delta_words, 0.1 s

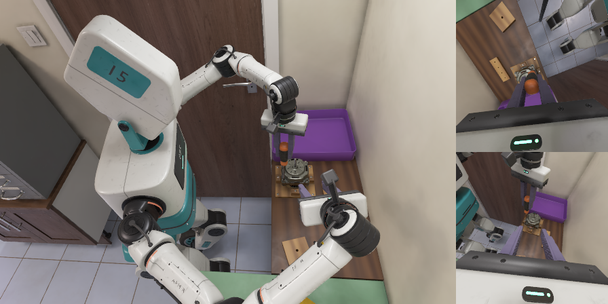R 125 646 408, -7 64 77, 100 0 8, 50. L 76 740 611, 0 100 0, -93 0 36, 29. Base. Camera 970, -11 75 65, 99 15 0

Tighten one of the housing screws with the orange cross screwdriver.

R right 1 tipaway 0 L right 1 down 4 near 1 cw 28 close 28 B500500500
